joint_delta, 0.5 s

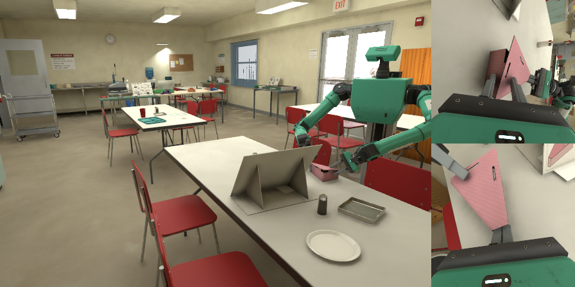R joints 35 32 -41 84 -118 52 -25, 707 -158 773, 46 54 -70, 77 -64 0, 1. L joints 75 21 -101 64 -46 31 0, 732 -17 810, 18 -76 -62, -27 -64 72, 34. Torso joints 621. Base. Camera 2226 510 1394, -69 -67 -27, -69 72 -2

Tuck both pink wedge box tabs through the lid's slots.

R500497497492500499495499 L489495506487501502488499 B500500500
